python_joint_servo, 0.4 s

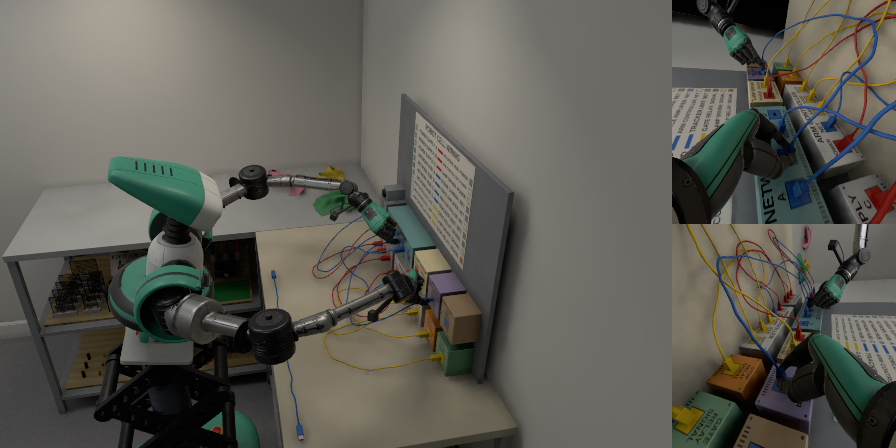R joints 112 47 -99 70 134 -46 -104, 711 -194 167, 70 9 -71, -11 99 1, 0, tips 11 38 123, 16 60 125, 7 46 63, -10 44 55, -22 42 51. L joints 113 40 -101 69 128 -39 -90, 728 142 168, 69 -4 -72, 2 100 -4, 1, tips 19 -35 124, 16 -59 126, 6 -45 63, -10 -43 56, -22 -42 51. Torso joints 191. Base. Camera 234 -1351 1091, 18 86 -48, 98 -20 -1
right.servo_j([1.959, 0.817, -1.735, 1.230, 2.330, -0.796, -1.811])
right.gripper.move(0.000)
right.move_thumb(0.011, 0.038, 0.123)
right.move_index(0.016, 0.060, 0.125)
right.move_middle(0.007, 0.046, 0.063)
right.move_ring(-0.010, 0.044, 0.055)
right.move_little(-0.022, 0.042, 0.051)
left.servo_j([1.972, 0.691, -1.761, 1.203, 2.229, -0.689, -1.576])
left.gripper.move(0.001)
left.move_thumb(0.019, -0.035, 0.124)
left.move_index(0.016, -0.059, 0.126)
left.move_middle(0.006, -0.045, 0.063)
left.move_ring(-0.010, -0.043, 0.056)
left.move_little(-0.022, -0.042, 0.051)
torso.move(0.191)
base.move(0.000, 0.000, 0.000)

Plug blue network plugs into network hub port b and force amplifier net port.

right.servo_j([1.964, 0.823, -1.738, 1.247, 2.323, -0.790, -1.799])
right.move_thumb(0.016, 0.050, 0.119)
right.move_index(0.018, 0.044, 0.119)
right.move_middle(0.007, 0.046, 0.062)
right.move_ring(-0.010, 0.044, 0.056)
right.move_little(-0.022, 0.043, 0.050)
left.servo_j([1.975, 0.698, -1.765, 1.215, 2.227, -0.688, -1.568])
left.gripper.move(0.000)
left.move_thumb(0.025, -0.068, 0.107)
left.move_index(0.023, -0.023, 0.107)
